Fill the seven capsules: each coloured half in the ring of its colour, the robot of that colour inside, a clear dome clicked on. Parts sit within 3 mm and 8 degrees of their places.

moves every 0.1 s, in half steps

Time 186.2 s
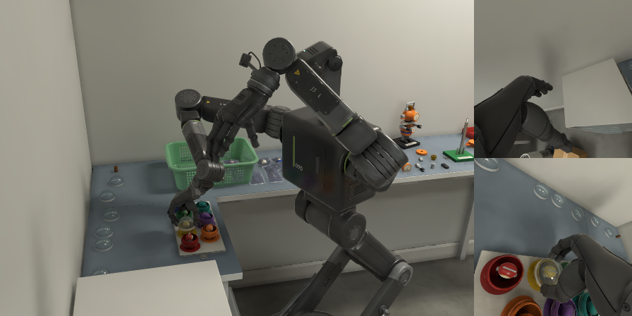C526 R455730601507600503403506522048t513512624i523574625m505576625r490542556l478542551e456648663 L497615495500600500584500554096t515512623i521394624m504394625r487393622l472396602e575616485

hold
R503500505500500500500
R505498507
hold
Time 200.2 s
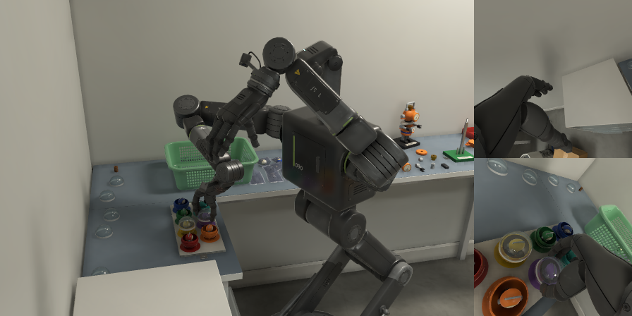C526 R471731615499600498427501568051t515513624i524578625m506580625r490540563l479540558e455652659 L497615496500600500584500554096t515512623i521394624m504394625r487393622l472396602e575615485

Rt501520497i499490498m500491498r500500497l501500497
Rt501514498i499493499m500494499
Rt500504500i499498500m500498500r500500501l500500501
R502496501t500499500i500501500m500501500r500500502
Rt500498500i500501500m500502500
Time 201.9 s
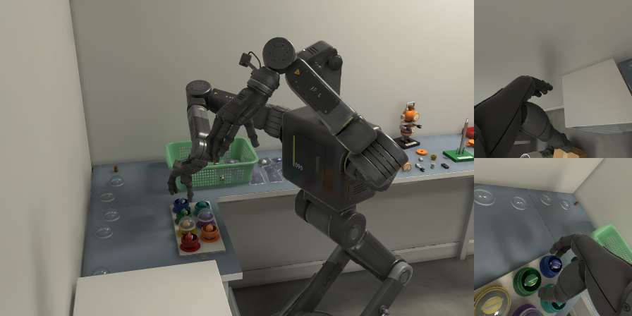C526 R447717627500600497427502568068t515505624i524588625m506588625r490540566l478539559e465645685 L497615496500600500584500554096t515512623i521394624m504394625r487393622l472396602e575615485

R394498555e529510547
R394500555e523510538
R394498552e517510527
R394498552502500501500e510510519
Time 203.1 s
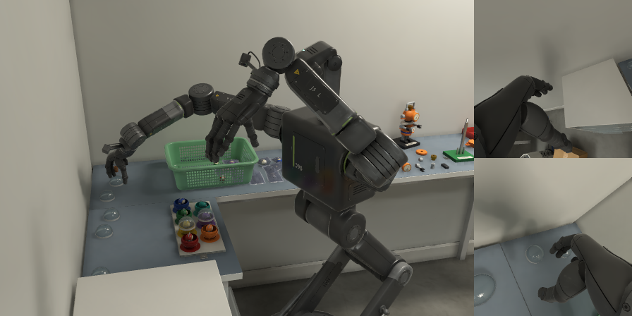C526 R384718660501600499427501568068t515505624i524588625m506588625r490540566l478539559e465650688 L497615496500600500584500554096t515512623i521394624m504394625r487393622l472396602e575616485

R416546539
R446562525
R474560510
R494540501
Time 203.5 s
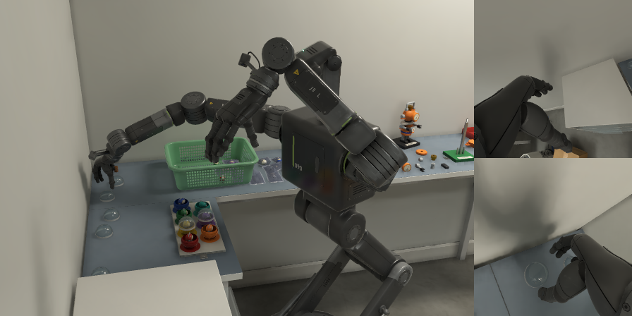C526 R372727666501600500427501568068t515505624i524588625m506588625r490540566l478539559e460656678 L497615496500600500584500554096t515512623i521394624m504394625r487393622l472396602e575616485

hold
hold
hold
hold
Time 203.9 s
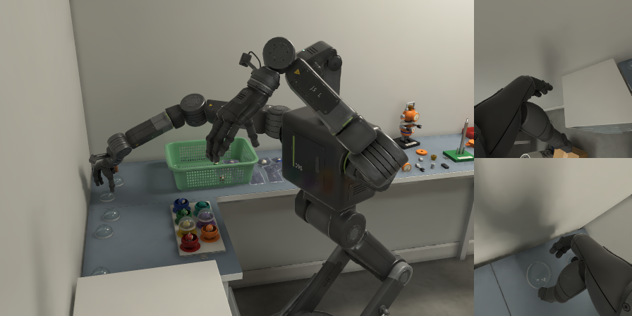C526 R372730666500600500427500568068t515505624i524588625m506588625r490540566l478539559e460657678 L497615496500600500584500554096t515512623i521394624m504394625r487393622l472396602e575616485

hold
hold
R503496497
hold
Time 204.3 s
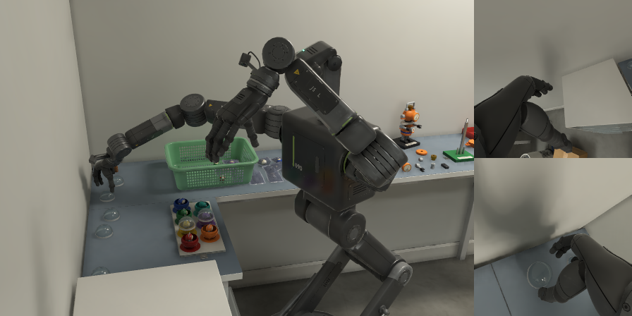C526 R371731666500600500427500568068t515505624i524588625m506588625r490540566l478539559e460657677 L497615496500600500584500554096t515512623i521394624m504394625r487393622l472396602e575616485

hold
hold
R504522498t500503500i500497500m500497500
R504546498t500506500i500494500m500495500
R506552499
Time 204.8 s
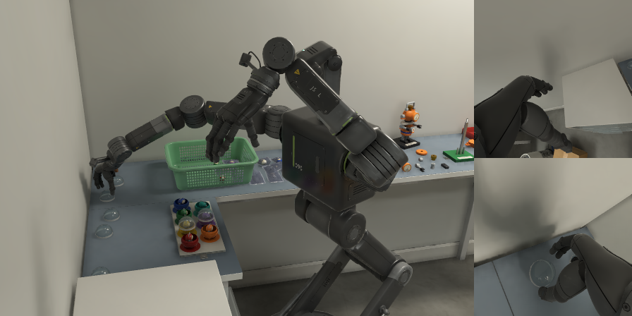C526 R372735665501600500427501568063t515508624i524585625m506585625r490540566l478539559e460659676 L497615496500600500584500554096t515512623i521394624m504394625r487393622l472396602e575616485

R503534500t500505500i500495500m500495500
R503514500t500505500i500495500m500495500
R503502500i500495500m500495500
Rt500499500i500495500m500500501
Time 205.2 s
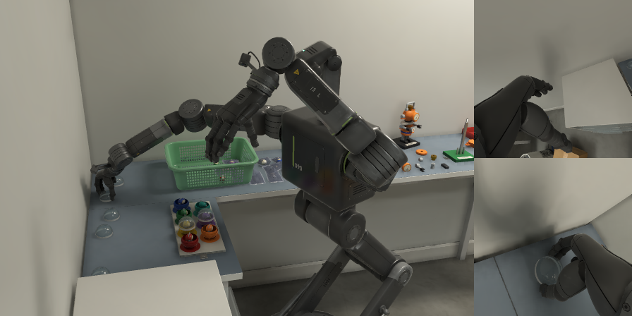C526 R372740665500600500427500568053t515512624i524580625m506580625r490540566l478539559e459661675 L497615496500600500584500554096t515512623i521394624m504394625r487393622l472396602e575616485

Rt501507500i499497500m500498500
Rt502522497i499492499m500491498r500500498l501500498
R503488500t503535492i498486498m500484496r500500497
R503472500t503536491i498483497m500483495l501500497e502480504
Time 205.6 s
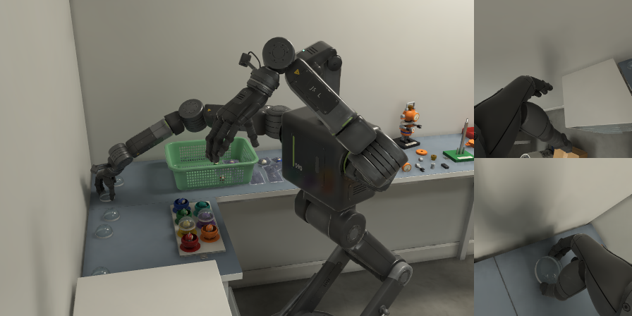C526 R372740665500600500427501568049t515515624i524579625m506580625r490540564l479539558e459661675 L497615496500600500584500554096t515512623i521394624m504394625r487393622l472396602e575616485

R510448498t503536490i498480496m499481495r500500497
R518426494i498479496m499480494r500500497l501500498
R539418488i498480496l501500498
R558420480m500482495r500500497l500500498
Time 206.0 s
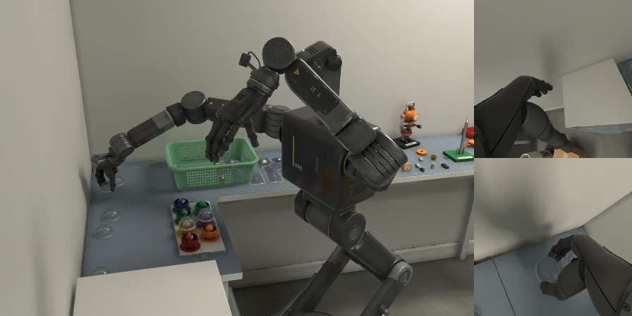C526 R375728664500600500427500568046t515516624i524577625m506578625r490540561l479539555e462654681 L497615496500600500584500554096t515512623i521394624m504394625r487393622l472396602e575615485

R579438474
R592458470t502536490r500501497l500500498
R601476466
R605490465
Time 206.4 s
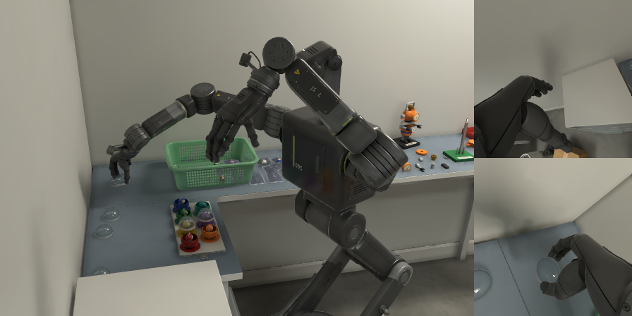C526 R392719659500600500427500568046t514516624i524577625m506578625r490541558l479539553e469650693 L497615496500600500584500554096t515512623i521394624m504394625r487393622l472396602e575616485

R606496463r500501498l500501499
R607500464
R605498465
R606498466r499502499l500501499
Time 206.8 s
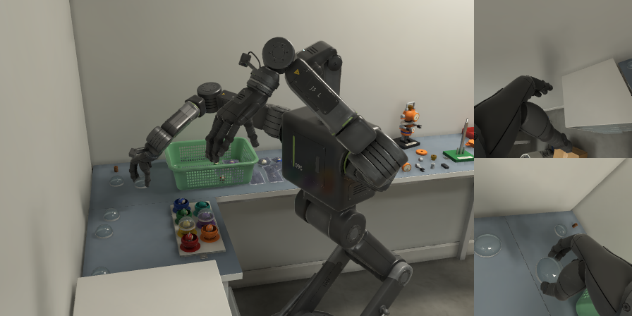C526 R412718652500600500427500568046t514516624i524577625m506578625r490541556l478540552e474651700 L497615496500600500584500554096t515512623i521394624m504394625r487393622l472396602e575616485

R606498463
R605502465
R606504463e494496498
R605510465
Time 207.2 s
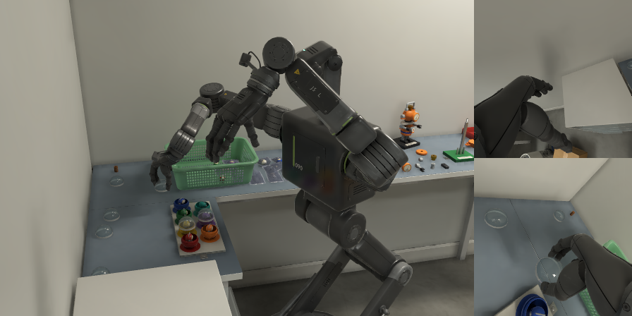C526 R432719646499600500427500568046t514516624i524577625m506578625r490543556l478541551e475652701 L497615496500600500584500554096t515512623i521394624m504394625r487393622l472396602e575616485

R594516469
R572526476
R543524486
R521514494
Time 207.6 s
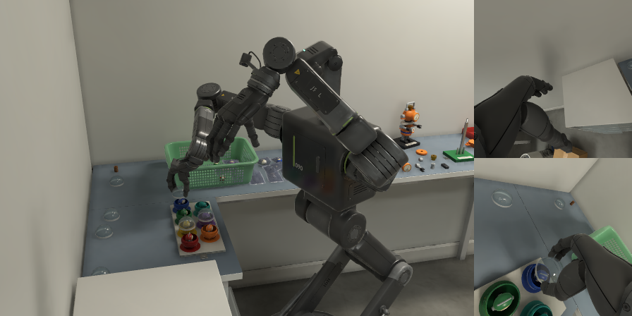C526 R447723641500600500427500568046t514516624i524577625m506578625r490543556l478541551e473652699 L497615496500600500584500554096t515512623i521394624m504394625r487393622l472396602e575616485

hold
hold
hold
R500514497
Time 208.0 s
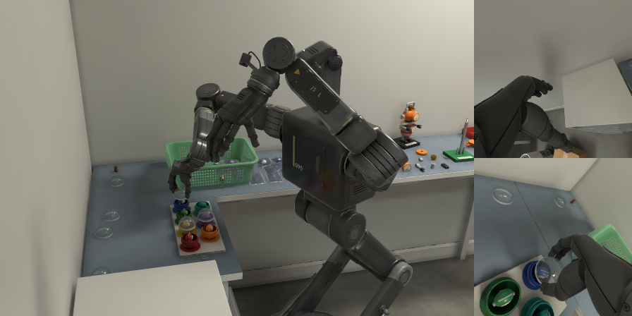C526 R448723641500600500427500568048t514514625i524577625m506578625r490543556l478541551e473652698 L497615496500600500584500554096t515512623i521394624m504394625r487393622l472396602e575616485

R500528497497500500500
R500532497
R500522500496502502500
R501516498t504538489i498482496l500501500
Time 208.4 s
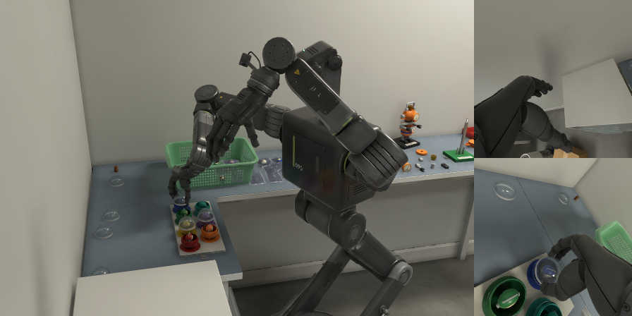C526 R447729640500600498427501568048t514514625i524577625m506578625r490543556l478541551e472654697 L497615496500600500584500554096t515512623i521394624m504394625r487393622l472396602e575616485

R503512500
R503508500
hold
hold
hold
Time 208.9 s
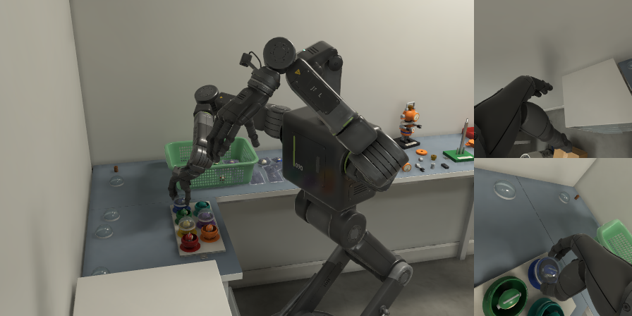C526 R447730640499600497427501568049t514514625i524577625m506579625r490543556l478542551e472654697 L497615496500600500584500554096t515512623i521394624m504394625r487393622l472396602e575616485

R503508500
R503512500
R503518500
R503522500
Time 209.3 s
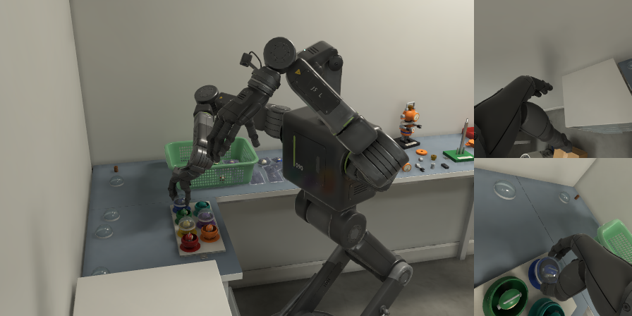C526 R447731640499600497427501569049t514514625i524577625m506579625r490543556l478542551e471654697 L497615496500600500584500554096t515512623i521394624m504394625r487393622l472396602e575615485

R503526500
R503528500
hold
hold
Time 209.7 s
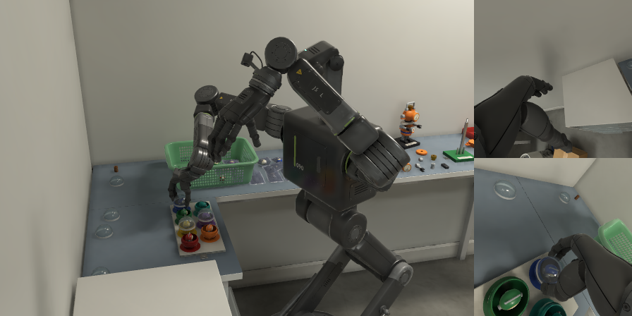C526 R447731640498600497427500569049t514515624i524578625m506579624r490543556l478542551e471655696 L498615496500600500584500554096t515512623i521394624m504394625r487393622l472396602e575616485

R504514501
R504504501
R502496501
R503490500
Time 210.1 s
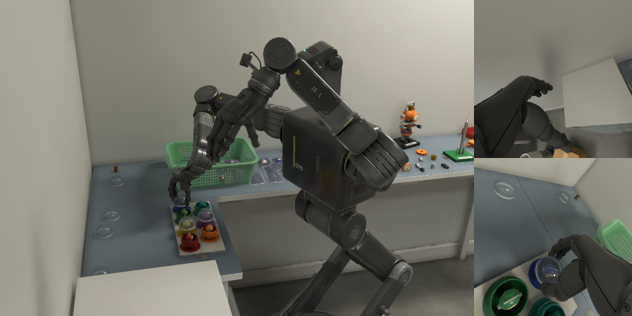C526 R447731640499600498427501569049t514514624i524578625m506579625r490543556l478542551e471655697 L497615496500600500584500554096t515512623i521394624m504394625r487393622l472396602e575616485

R503490500
hold
hold
hold
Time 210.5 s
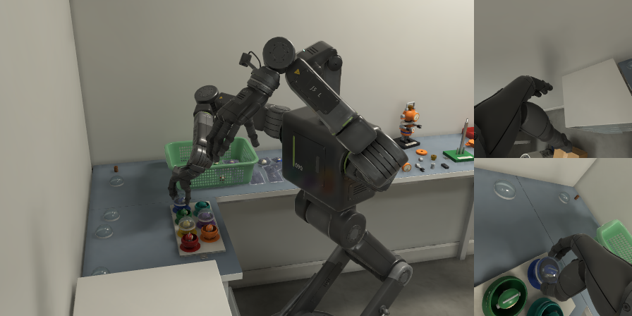C526 R447730640500600498427501568049t514514624i524578625m506579625r490543556l478542551e472654697 L497615496500600500584500554096t515512623i521394624m504394625r487393622l472396602e575615485

hold
R501504498t502520497i499490499m500490498
R501508498t500501500i500499500m500499500
R503508500t500499500i500501500m500501500
Rt500499500i500502500m500502500
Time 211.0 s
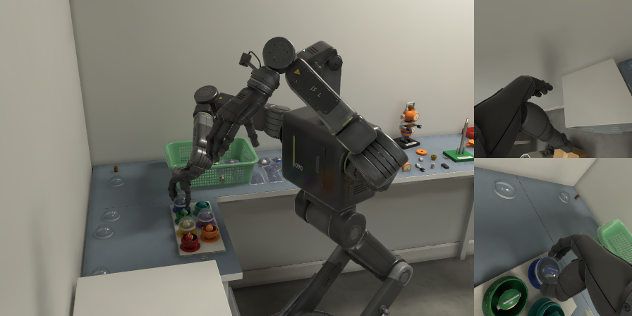C526 R447731640499600498427501568052t514512624i524579625m506580625r490543556l478542551e472655697 L497615496500600500584500554096t515512623i521394624m504394625r487393622l472396602e575615485

hold
Rt501503500i499499500m500499500r501497510l501497508
Rt502510499i499495499m500495499r500497509
Rt502518497i499491499m500491498r500499505l501498504
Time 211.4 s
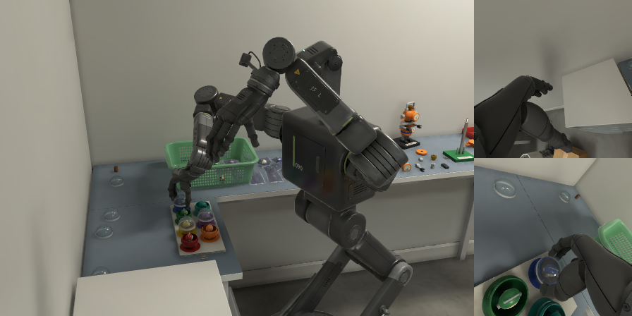C526 R447731640500600498427501568052t514513624i524580625m506581625r490540563l478539557e471655697 L497615496500600500584500554096t515512623i521394624m504394625r487393622l472396602e575616485

Rt502525496i499487499m500488498r500501498l501501498
Rt501522496i499489499m500490498r500500497
Rt500513498i499493499m500494499r500500499l501500500
R501496498t500502500i500499500m500499500r500500502l500500502
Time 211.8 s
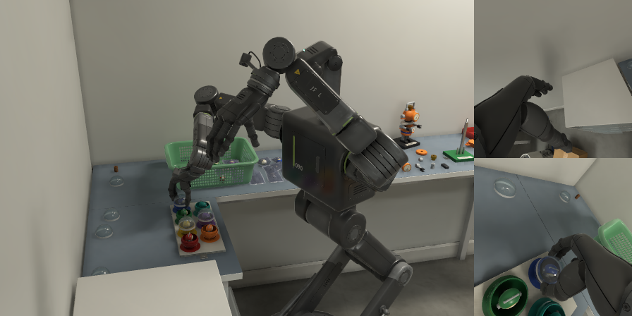C526 R447731640500600498427501568050t514514624i524579625m506580625r490541561l479540555e471655697 L497615496500600500584500554096t515512623i521394624m504394625r487393622l472396602e575616485

Rt500499500i500501500m500501500r500500502
R501494498t500498500i500502500m500502500l500499501
Rt500498500i500503500m500502500l500499501
Rt500498500i500503500m500503500
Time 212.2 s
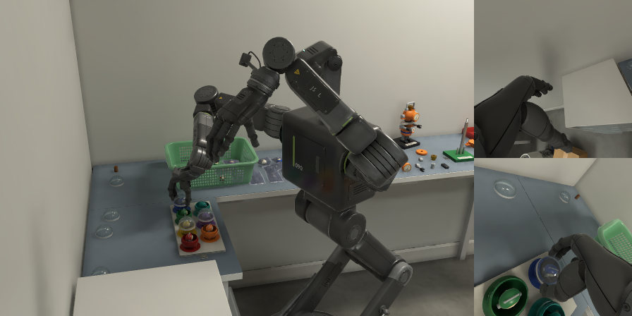C526 R447731640500600498427501568055t514512624i524581625m506583625r490541563l479539558e472655697 L497615496500600500584500554096t515512623i521394624m504394625r487393622l472396602e575616485

R502490501t501493500i500507500m500506500r500500501
R499474502t501494500m500505500r500500502l500500501
R493454505
R479438516i499501500r500500502
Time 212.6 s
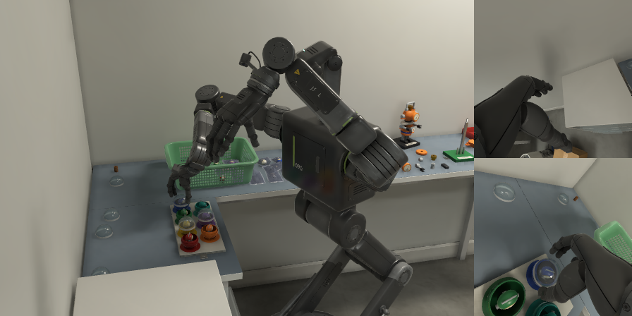C526 R447726641500600497427501568067t515506624i524588625m506588625r490541565l478539559e473654699 L497615496500600500584500554096t515512623i521394624m504394625r487393622l472396602e575616485

R460438532l501500501
R438456550
R422478563
R414492569
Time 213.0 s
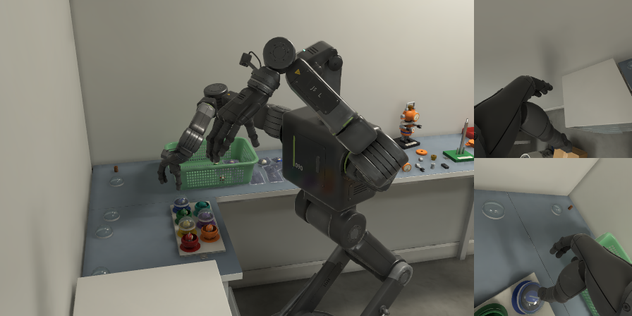C526 R436718649500600497427502568067t515505624i523588625m506588625r490541566l479539560e480654706 L497615496500600500584500554096t515512623i521394624m504394625r487393622l472396602e575616485

R411496569
R411498569502500501500
R413498568
R414498566502500501500
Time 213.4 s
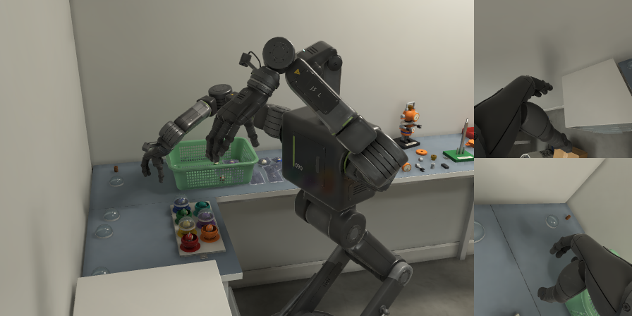C526 R420717661500600498427502568067t515505624i523588625m506588625r490541566l479539560e483656709 L497615496500600500584500554096t515512623i521394624m504394625r487393622l472396602e575616485

R414498566
R414498566502500501500
R411498567
R412498565503500503500
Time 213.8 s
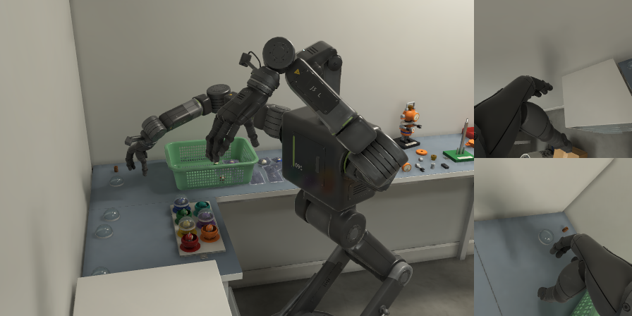C526 R400718677501600498427502568067t515505624i523588625m506588625r490541566l479539560e481655707 L497615496500600500584500554096t515512623i521394624m504394625r487393622l472396602e575616485

R414498566e467488470
R414498566e463486464
R416506563502500501500
R423532558
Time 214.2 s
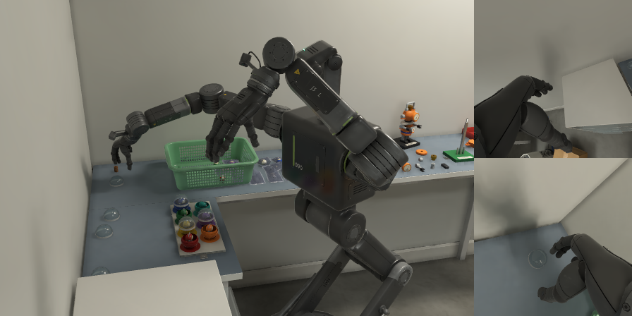C526 R383718690501600499427501568068t515505624i523588625m506588625r490541566l479539560e474653700 L497615496500600500584500554096t515512623i521394624m504394625r487393622l472396602e575616485

R439552545
R464562525
R485552508
R497530500502500501500
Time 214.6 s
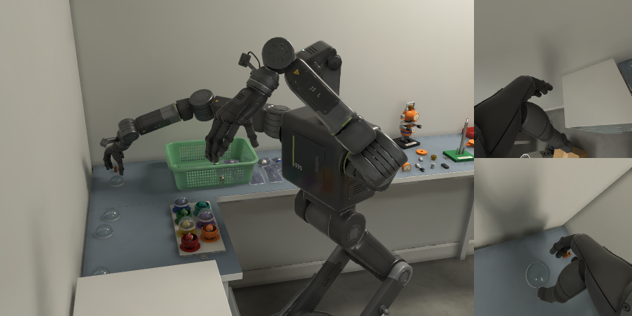C526 R374729697501600500427501568068t515505624i523588625m506588625r490541566l479539560e467657691 L497615496500600500584500554096t515512623i521394624m504394625r487393622l472396602e575616485

hold
hold
hold
R503522497t500502500i500498500m500498500
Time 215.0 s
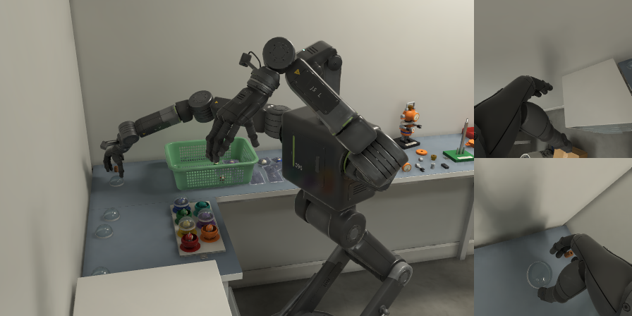C526 R374731697501600500427500568068t515505624i523588625m506588625r490541566l479539560e467658690 L497615496500600500584500554096t515512623i521394624m504394625r487393622l472396602e575616485

R505546497500498503500t500506500i500495500m500495500
R505552497
R504534498t500505500i500495500m500495500
R501514498t500505500i500495500m500495500
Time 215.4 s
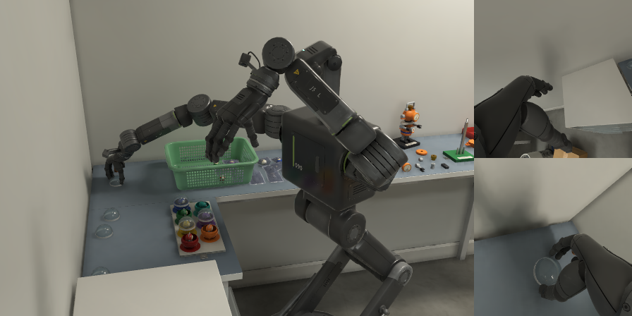C526 R374739696500600500426500568057t515511624i523583625m506583625r490541566l479539560e466661689 L497615496500600500584500554096t515512623i521394624m504394625r487393622l472396602e575616485

R503502500i500495500m500495500
Rt500499500i500495500m500495500
Rt500507500i500497500m500497500
Rt501522497i499492499m500492498r500500497l500500498
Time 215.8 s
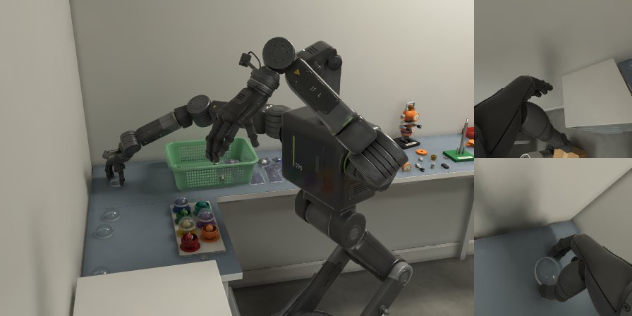C526 R374740696499600500426500568053t515511624i523579625m506579625r490541566l479539560e466661688 L497615496500600500584500554096t515512623i521394624m504394625r487393622l472396602e575616485

R503488500t502536492i499487498m500487496
R504470498t503537490i499484497m500484495r500500497l501500497
R509444495500502500500t503536490i499480496m500481495r500500497l501501497
R520420488500504500500r500500497
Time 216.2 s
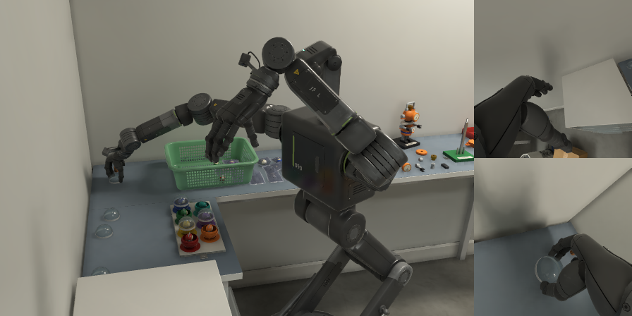C526 R374735696500600500427500568047t515516624i524579625m506579625r490541563l479539556e467659691 L497615496500600500584500554096t515512623i521394624m504394625r487393622l472396602e575616485

R539414475500510500500i498480496r500500497l500500498
R562420460500520500500t503535490r500500497l500500498
R580440447500526500500
R592462439501530498500r500501497l500501498
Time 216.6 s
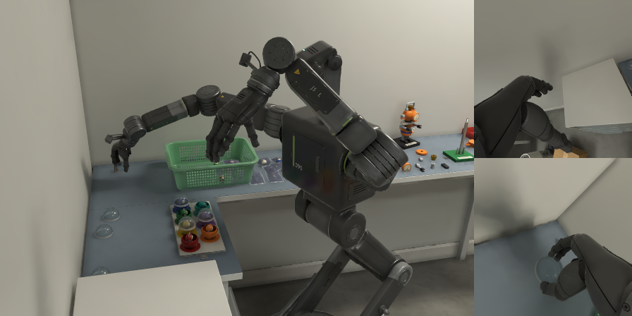C526 R385720689499600500435499576047t515516624i524578625m507578625r490540559l479540554e474654700 L497615496500600500584500554096t515512623i521394624m504394625r487393622l472396602e575616485

R599482434500532497500
R600494432500532497500e513496513
R603498432498532499500m499482495r499501499l500501499e505496507
R603500432500532497500e497494500
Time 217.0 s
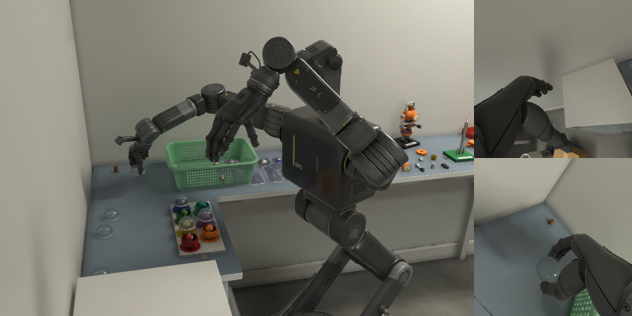C526 R404718677499600500452499588047t515516624i524578625m507578625r490541557l479541552e477653703 L497615496500600500584500554096t515512623i521394624m504394625r487393622l472396602e575615485

R605502433500532497500
R601500431500532497500t504535490r500501499l500501499
R601500431500532497500
R603500432500532497500
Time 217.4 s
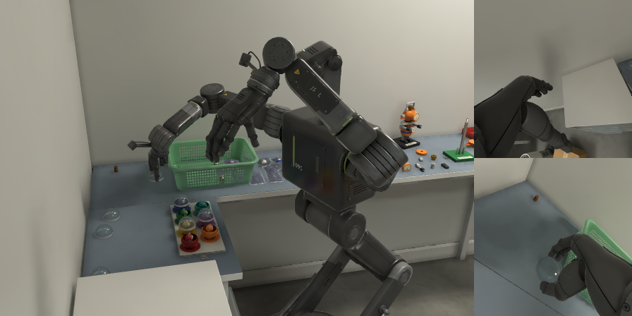C526 R423718664499600500472499596047t516516624i524578625m506578625r490543556l478542551e475653702 L497615496500600500584500554096t515512623i521394624m504394625r487393622l472396602e575616485

R603500432500532497500
R603500432500532497500e471492466
R603500432500532497500e468488458
R603500432500532497500
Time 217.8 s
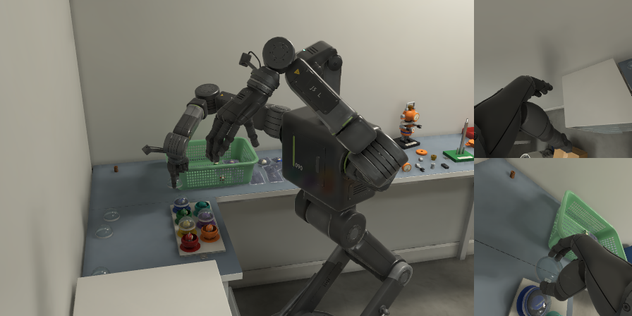C526 R443718651499600500493499600047t516516624i524578625m506578625r490543556l478542551e471652696 L497615496500600500584500554096t515512623i521394624m504394625r487393622l472396602e575615485

R601504431500534497500
R603510432500534497500e462486440
R591516440500530497500e466488438
R571524455500524497500e472494449
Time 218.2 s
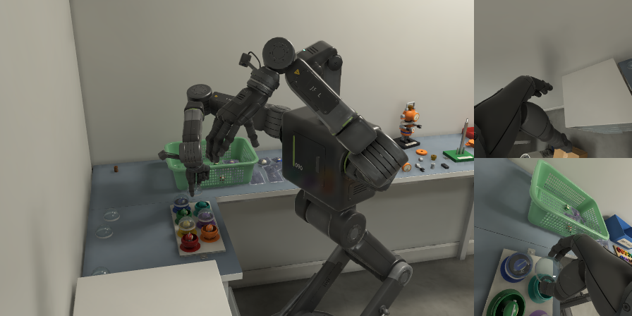C526 R462720639499600501515499599047t516516624i524578625m506578625r490543556l478542551e464649685 L497615496500600500584500554096t515512623i521394624m504394625r487393622l472396602e575615485

R544526472500516497500
R523518488
hold
hold
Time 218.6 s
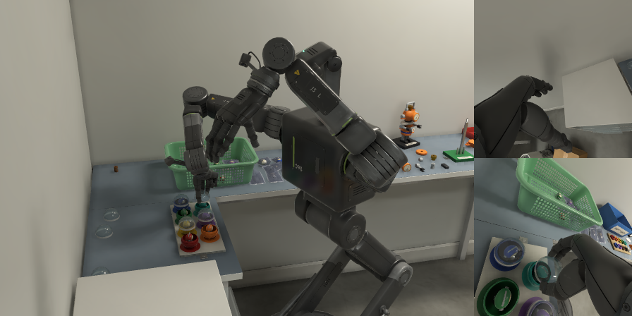C526 R468723635500600501522499598048t516515624i524578625m506578625r490543556l478542551e461650680 L497615496500600500584500554096t515512623i521394624m504394625r487393622l472396602e574616485

hold
Rt502537489i498481496m500483495
hold
R500506500
R498520499
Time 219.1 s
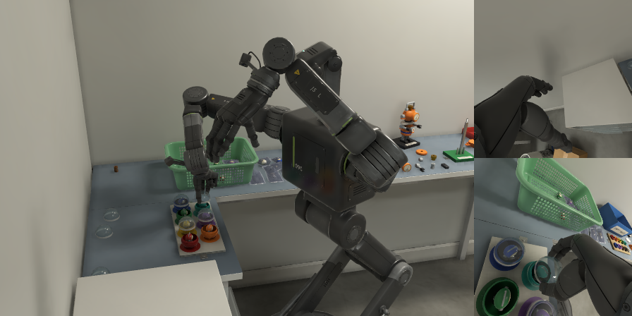C526 R467724635500600501522499598049t516514624i524578625m506578625r490543556l478542551e461650680 L497615496500600500584500554096t515512623i521394624m504394625r487393622l472396602e574616485

R501530498
R501526498500500503500
R503518500
R502514501
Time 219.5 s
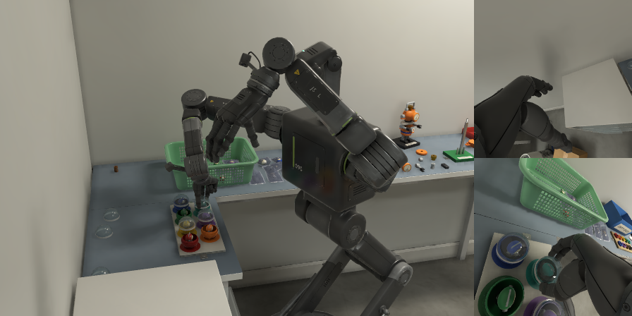C526 R467729635499600501522499598049t516514624i524578625m506578625r490543556l478542551e461653678 L497615496500600500584500554096t515512623i521394624m504394625r487393622l472396602e574616485

R502510501
hold
hold
hold
R501506498
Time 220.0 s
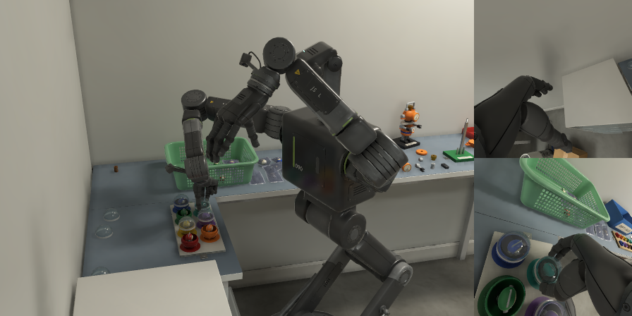C526 R467730635499600501522499598049t516514624i524578625m506578625r490543556l478542551e460653678 L497615496500600500584500554096t515512623i521394624m504394625r487393622l472396602e574616485

R503512500
R503518500
R502522501
R500524500
